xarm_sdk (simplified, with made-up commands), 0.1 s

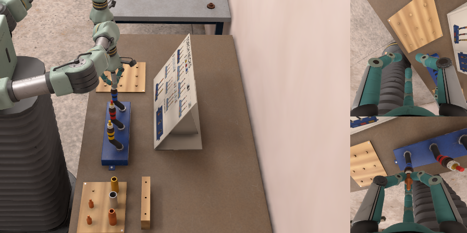R 466 102 191, 4 0 -100, -70 -71 -3, 11, tips 0 -14 146, 12 6 145, -12 6 145. L 413 329 245, 0 0 -100, 100 0 0, 35, tips 0 26 146, 22 -13 146, -22 -13 146. Base. Camera 627 -1221 1375, 5 69 -72, 100 -3 3
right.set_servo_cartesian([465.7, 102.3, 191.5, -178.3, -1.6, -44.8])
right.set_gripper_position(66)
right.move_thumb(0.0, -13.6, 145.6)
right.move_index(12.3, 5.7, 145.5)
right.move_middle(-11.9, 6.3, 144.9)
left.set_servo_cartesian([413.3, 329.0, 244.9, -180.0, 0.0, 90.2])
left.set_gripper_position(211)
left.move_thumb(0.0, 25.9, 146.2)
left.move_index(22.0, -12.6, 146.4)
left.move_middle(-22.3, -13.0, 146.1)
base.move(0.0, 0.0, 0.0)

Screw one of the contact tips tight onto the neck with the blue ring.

right.set_servo_cartesian([464.8, 101.3, 193.1, -177.9, -0.7, -78.3])
right.set_gripper_position(0)
right.move_thumb(0.0, -0.9, 138.7)
right.move_index(-4.9, -1.9, 135.0)
right.move_middle(3.5, -2.0, 135.2)
left.set_servo_cartesian([413.2, 328.8, 245.0, -180.0, 0.0, 90.2])
left.set_gripper_position(212)
left.move_thumb(0.0, 25.3, 146.2)
left.move_index(21.7, -12.0, 145.8)
left.move_middle(-22.7, -12.2, 146.0)
base.move(0.1, -0.1, 0.0)
